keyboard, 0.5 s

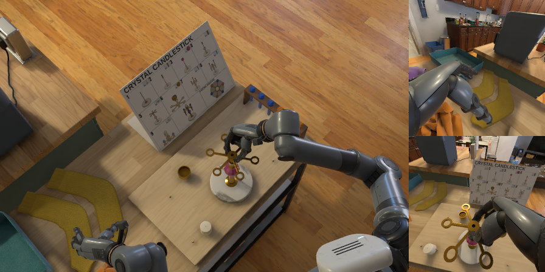R 46 1180 566, -32 86 -39, -60 14 79, 13, tips 18 26 123, 25 64 125, 6 45 63, -14 43 56. L -359 1212 342, -16 71 68, 98 0 22, 96, tips 17 13 122, 29 -106 123, 6 -107 125, -18 -107 121. Camera 2229, -3 88 47, 100 4 0

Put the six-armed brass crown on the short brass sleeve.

R> f21 x13 thumb -2 -13 3 index 1 12 4
